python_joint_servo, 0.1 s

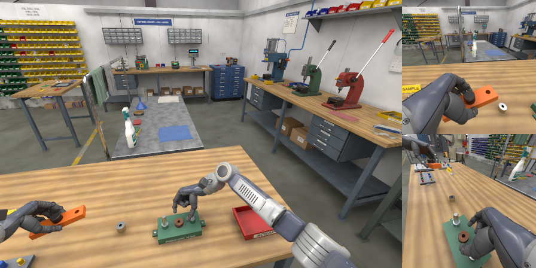R joints 27 57 -62 60 88 -67 -15, 569 -40 78, -35 39 -85, 75 67 0, 29, tips 15 17 124, 15 77 126, 6 44 74, -10 40 66, -21 39 60. L joints 67 41 -47 90 63 -69 13, 560 335 163, 25 -56 -79, -96 -23 -14, 34, tips 15 -21 124, 21 -71 126, 4 -70 125, -12 -69 122, -28 -68 109. Torso joints 645. Base. Camera 125 -17 654, 86 -18 -48, -21 -98 0
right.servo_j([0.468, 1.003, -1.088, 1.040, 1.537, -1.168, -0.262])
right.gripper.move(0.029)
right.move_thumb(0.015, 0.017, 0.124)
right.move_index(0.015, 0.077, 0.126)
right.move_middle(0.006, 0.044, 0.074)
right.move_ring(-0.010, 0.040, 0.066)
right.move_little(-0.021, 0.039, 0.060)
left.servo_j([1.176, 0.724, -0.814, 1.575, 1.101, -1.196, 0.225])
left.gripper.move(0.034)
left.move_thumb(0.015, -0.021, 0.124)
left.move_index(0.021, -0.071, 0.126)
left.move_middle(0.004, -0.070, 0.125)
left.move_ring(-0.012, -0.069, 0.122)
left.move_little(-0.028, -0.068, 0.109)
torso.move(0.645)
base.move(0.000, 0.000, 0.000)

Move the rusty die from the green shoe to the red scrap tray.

right.servo_j([0.454, 0.971, -1.092, 1.026, 1.523, -1.139, -0.282])
right.gripper.move(0.022)
right.move_thumb(0.016, 0.023, 0.123)
right.move_index(0.015, 0.072, 0.125)
right.move_middle(0.006, 0.044, 0.075)
right.move_ring(-0.010, 0.040, 0.065)
right.move_little(-0.021, 0.039, 0.059)
left.servo_j([1.178, 0.727, -0.813, 1.579, 1.102, -1.200, 0.228])
left.gripper.move(0.019)
left.move_thumb(0.016, -0.060, 0.109)
left.move_index(0.020, -0.050, 0.119)
left.move_middle(0.004, -0.060, 0.122)
left.move_ring(-0.012, -0.065, 0.121)
left.move_little(-0.028, -0.066, 0.109)
